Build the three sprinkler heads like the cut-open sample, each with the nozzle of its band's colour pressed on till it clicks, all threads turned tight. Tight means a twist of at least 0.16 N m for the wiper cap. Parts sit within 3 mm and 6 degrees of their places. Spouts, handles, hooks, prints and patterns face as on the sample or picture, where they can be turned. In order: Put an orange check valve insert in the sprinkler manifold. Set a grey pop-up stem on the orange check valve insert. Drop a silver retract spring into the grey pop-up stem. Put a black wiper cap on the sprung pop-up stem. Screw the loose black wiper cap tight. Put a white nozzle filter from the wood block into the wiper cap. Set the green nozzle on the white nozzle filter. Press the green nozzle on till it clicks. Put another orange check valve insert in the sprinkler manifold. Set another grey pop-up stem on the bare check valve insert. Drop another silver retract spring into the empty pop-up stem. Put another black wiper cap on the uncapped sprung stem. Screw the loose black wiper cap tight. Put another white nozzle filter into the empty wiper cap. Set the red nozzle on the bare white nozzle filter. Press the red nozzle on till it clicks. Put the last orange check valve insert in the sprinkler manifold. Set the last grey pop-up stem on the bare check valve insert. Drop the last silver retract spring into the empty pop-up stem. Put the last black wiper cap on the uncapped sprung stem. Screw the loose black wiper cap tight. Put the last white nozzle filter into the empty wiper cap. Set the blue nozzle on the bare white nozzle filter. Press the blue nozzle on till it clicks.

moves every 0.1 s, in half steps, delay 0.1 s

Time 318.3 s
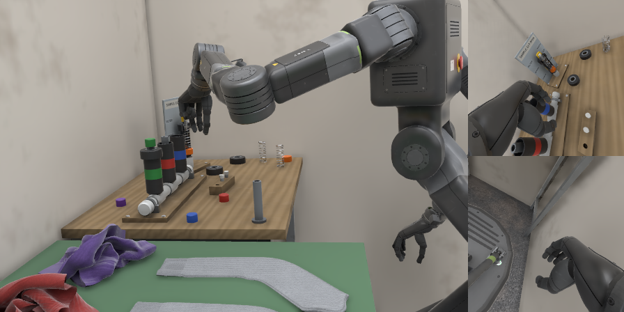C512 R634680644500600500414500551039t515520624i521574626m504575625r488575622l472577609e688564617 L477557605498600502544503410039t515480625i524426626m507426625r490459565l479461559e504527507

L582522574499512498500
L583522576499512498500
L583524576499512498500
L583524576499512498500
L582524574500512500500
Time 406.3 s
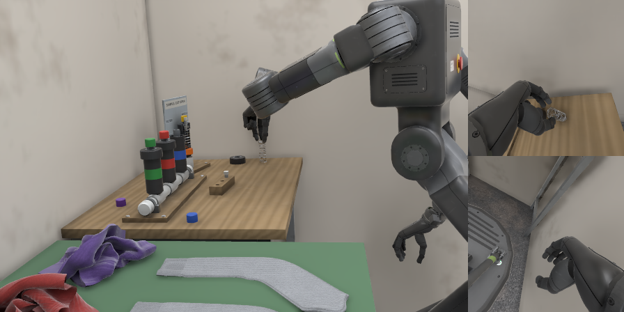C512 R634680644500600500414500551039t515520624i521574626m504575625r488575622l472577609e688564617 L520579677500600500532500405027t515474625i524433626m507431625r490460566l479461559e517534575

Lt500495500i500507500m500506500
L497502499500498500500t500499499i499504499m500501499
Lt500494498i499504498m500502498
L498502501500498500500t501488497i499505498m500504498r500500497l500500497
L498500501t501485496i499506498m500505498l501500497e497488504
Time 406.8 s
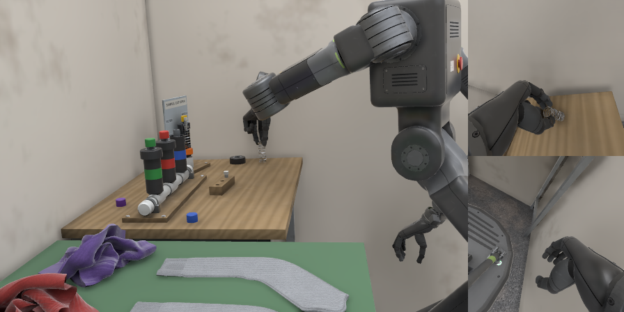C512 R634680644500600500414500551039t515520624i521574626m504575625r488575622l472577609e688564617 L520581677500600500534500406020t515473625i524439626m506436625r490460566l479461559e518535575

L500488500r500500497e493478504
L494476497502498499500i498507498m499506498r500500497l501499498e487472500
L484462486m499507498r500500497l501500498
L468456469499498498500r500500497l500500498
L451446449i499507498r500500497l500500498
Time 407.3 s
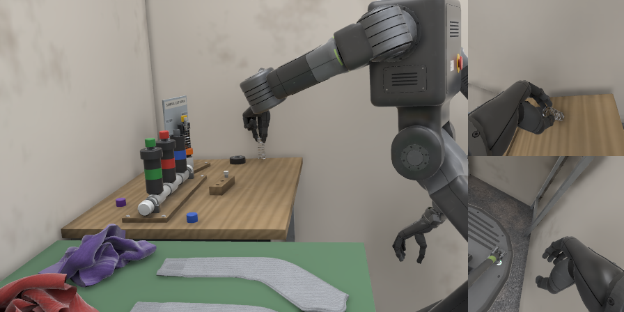C512 R634680644500600500414500551039t515520624i521574626m504575625r488575622l472577609e688564617 L519578676500600501535501406018t515470624i524439626m506436625r490460561l479460555e515531574

L437442436499498498500
L427442426500496500500r500499498l500499498
L426444424
L426448424500498500500
L424448425499498498500r499499499l500499499
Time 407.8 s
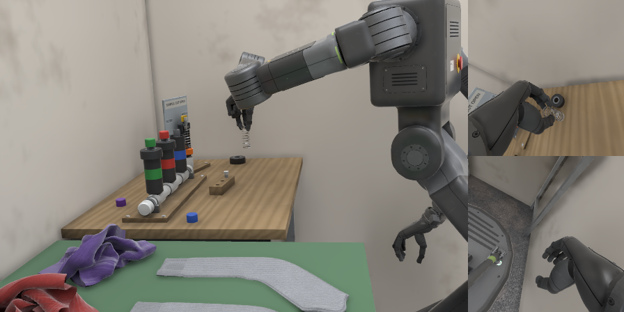C512 R634680644500600500414500551039t515520624i521574626m504575625r488575622l472577609e688564617 L505564661500600500537500407017t515470624i524439626m506436625r491459558l479459552e506526560

L421450424
L422452421500498500500
L422454421500498500500r500499499
L423454423500496500500
L423454423
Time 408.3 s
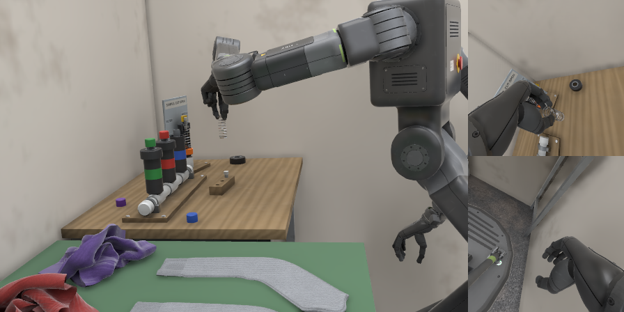C512 R634680644500600500414500551039t515520624i521574626m504575625r488575622l472577609e688564617 L487552642500600501539501408017t515470624i524439626m506436625r490459557l478458552e500521543

L422456421
L420458422499498498500
L420460422500496500500
L423466423
L430472428498498501500e498478458
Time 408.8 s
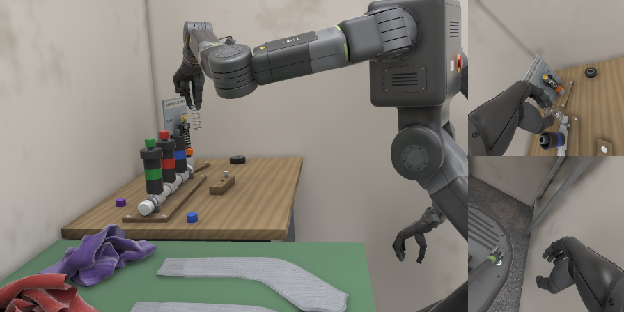C512 R634680644500600500414500551039t515520624i521574626m504575625r488575622l472577609e688564617 L468541623500600501541500409017t515470624i524439626m506436625r490458556l478458551e498516529

L443484444497498499500e499480469
L458494459
L475502479500498500500
hold
hold
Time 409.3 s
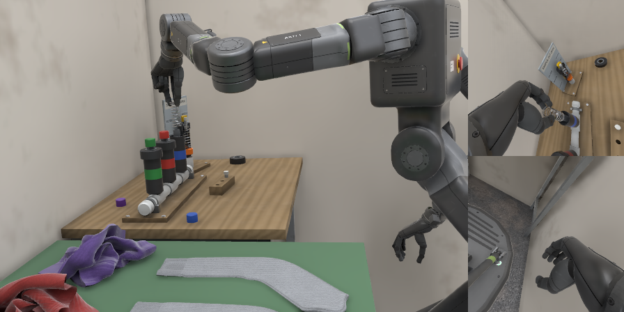C512 R634680644500600500414500551039t515520624i521574626m504575625r488575622l472577609e688564617 L457537611500600500542500409017t515470624i524439626m506436625r490458556l478458551e497513522

hold
L500508500501500502500
L503514501500500504500
L501520502
L498524501
L496538500
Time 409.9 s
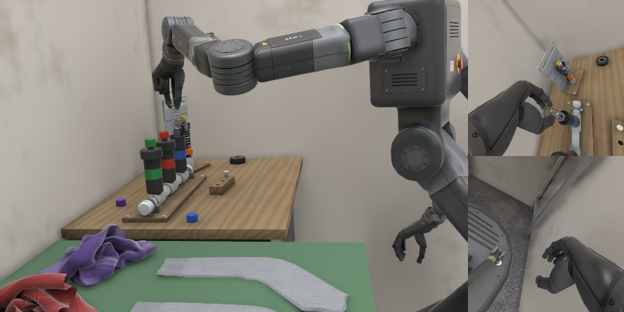C512 R634680644500600500414500551039t515520624i521574626m504575625r488575622l472577609e688564617 L457539611498600500543501410017t515470624i524439626m506436625r490458556l478458551e498514521

L497554499t500488497r500499499l500500499
L497568499
L497570499
L497562499
L497544499
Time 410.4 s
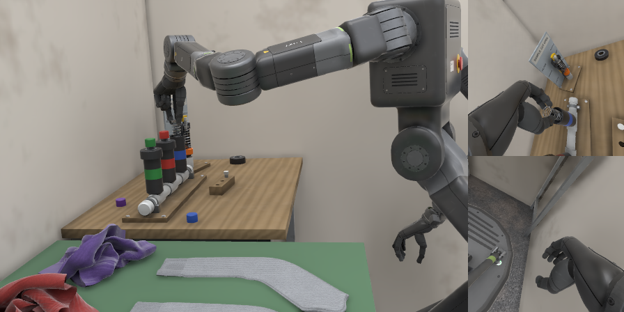C512 R634680644500600500414500551039t515520624i521574626m504575625r488575622l472577609e688564617 L457552611498600500543501410017t515471624i524440626m506436625r490457556l478458551e499520520

L496524500
L496510500
hold
hold
L497502499500502500500t500490497i499505498m500505498
Lt500497499i500502499m500502499
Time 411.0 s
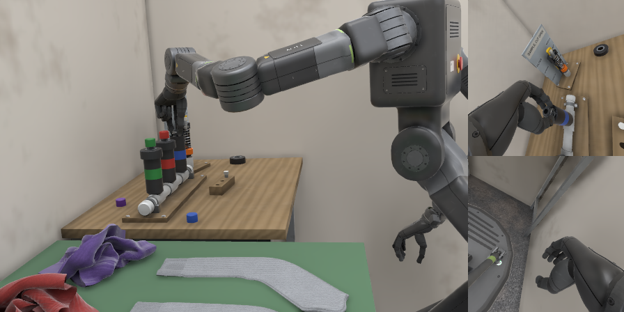C512 R634680644500600500414500551039t515520624i521574626m504575625r488575622l472577609e688564617 L457558611498600500543501410017t515471624i524440626m506436625r490457556l478458551e500522520

L497500499500504500500t500501500i500499500m500499500
Lt500501500i500498500
Lt500501500i500498500m500498500
L497496499500498500500t500502500i500497500m500497500
L497488499t500505500i500493500m500494500r500501502l500501501
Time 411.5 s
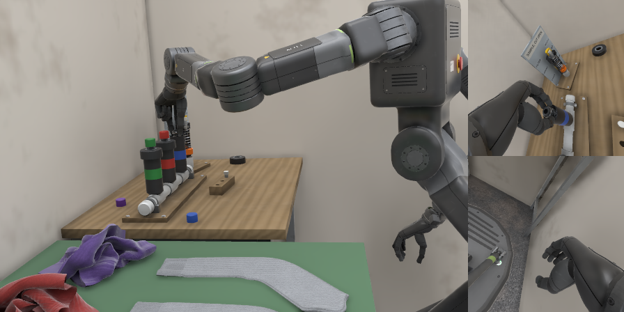C512 R634680644500600500414500551039t515520624i521574626m504575625r488575622l472577609e688564617 L457558611498600500541501409022t515473624i524438625m506434625r490457556l478458551e500522520

L497480499500496500500t500510500i500487500m500490500l501503503
L495470498t500514500i500483500m500486500r500501505l500501504
L499468503t501517500i500482500m500483500r500501504l501501503
L509484520501496497500i499487500m500488500r500501507l501500506
L523510544501492497500r500501505
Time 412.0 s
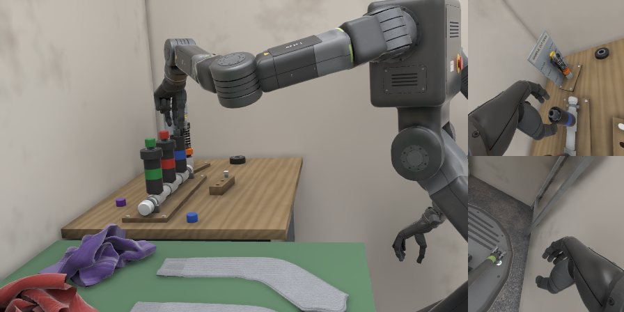C512 R634680644500600500414500551039t515520624i521574626m504575625r488575622l472577609e688564617 L457552611497600500543501410059t515490624i524416626m506415625r490459561l478461555e499520520

L538532568499488498500t500502500i500498500r500501504e498508544
L548540583500486500500
L552544590500484500500
L553544592502484499500
L553546592502484499500
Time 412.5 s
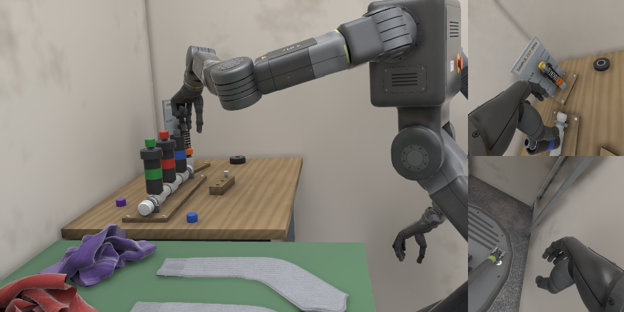C512 R634680644500600500414500551039t515520624i521574626m504575625r488575622l472577609e688564617 L468560629499600500553501415067t515494624i524412626m506412625r490460566l479461559e499523531

L552546590500484500500
L552546590500484500500
L551546593500484500500e527514590
L552546590501484497500
L549546589500484500500
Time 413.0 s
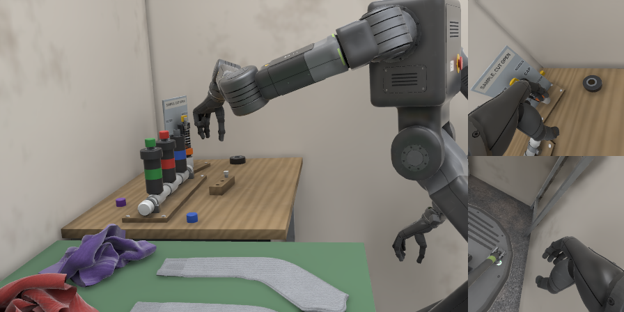C512 R634680644500600500414500551039t515520624i521574626m504575625r488575622l472577609e688564617 L481571652499600500564500423067t515494624i524412626m506412625r490460566l479461559e504529552

L551550588500482500500
L551550588500484500500
L548548583502484499500e557498590
L543548572502486499500e551480584
L531542554500488500500e543476568
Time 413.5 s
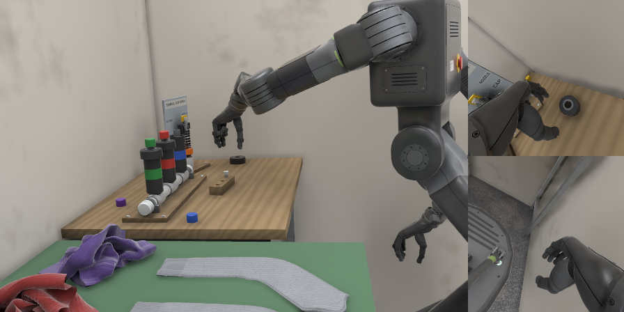C512 R634680644500600500414500551039t515520624i521574626m504575625r488575622l472577609e688564617 L494583673500600500574500432067t515494624i524412626m506412625r490460566l479461559e516531575

L520534537500492500500e538488550
L508520519
hold
hold
hold
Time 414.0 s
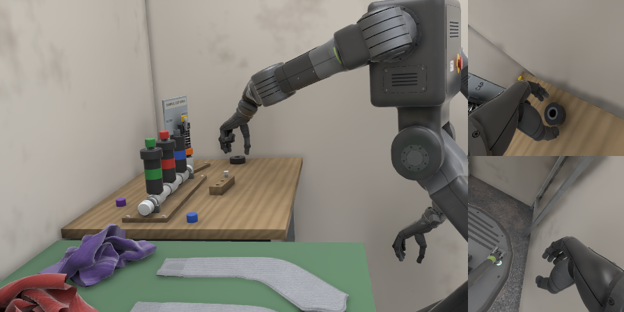C512 R634680644500600500414500551039t515520624i521574626m504575625r488575622l472577609e688564617 L498588680500600500577500436067t515494624i524412626m506412625r490460566l479461559e523529585

L497502499
L497504499t500497500i500502500m501503500
L497514499500502500500t500495500i500504500m501505500
L497526499500504500500t500495500i500504500m500505500
L497532499t500495500i500505500m500505500
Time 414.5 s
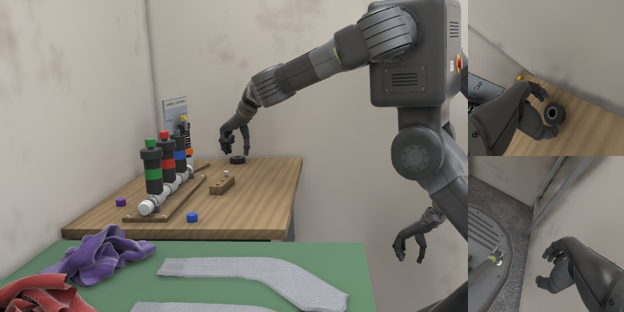C512 R634680644500600500414500551039t515520624i521574626m504575625r488575622l472577609e688564617 L498590680500600500576500435060t515491624i524415626m507416625r490460566l479461559e523529585

L497530499t500496500i500505500m500505500
L498518501t500496500i500505500m500505500
L500510500500498500500t500496500i500505500m500505500
Lt500501500i500505500m500505500
L497504499500498500500t500498500i500501500m500501500
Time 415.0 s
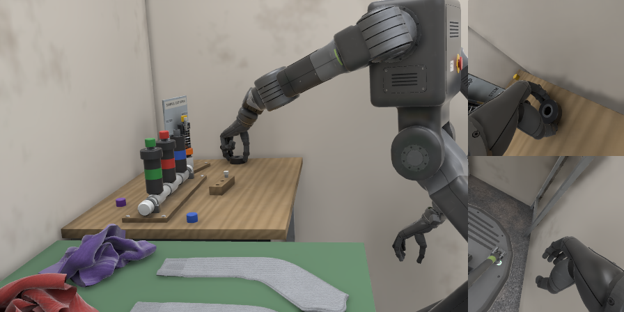C512 R634680644500600500414500551039t515520624i521574626m504575625r488575622l472577609e688564617 L498594680500600500576500435050t515487625i524422626m506422626r490460566l479461559e525531586

L497502499500498500500t500489499i499503499m500503499r500499499l500500499
L497500499t501481497i499506499m500506498r500500497l500500497
L497490499t501480497i499508499m500508498
L496476497500498500500t501480497i499511499m500510498r500500497
L488462486502490499500t501481497m500511498r500500497l501499498
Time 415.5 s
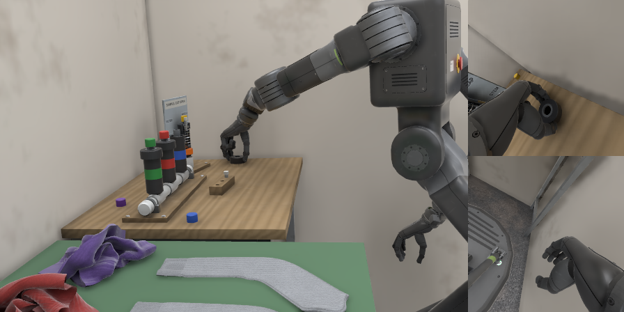C512 R634680644500600500414500551039t515520624i521574626m504575625r488575622l472577609e688564617 L498594680500600500577500436047t515484624i524422625m507422625r491460563l479461556e525531586

L481452472502482499500l501499498
L465442451500472500500r500500497l501499498e457474466
L459436436500466500500l500500498e447456460
L451436424499462498500m499510497r500499497l500500498e446452454
L451438420499462498500
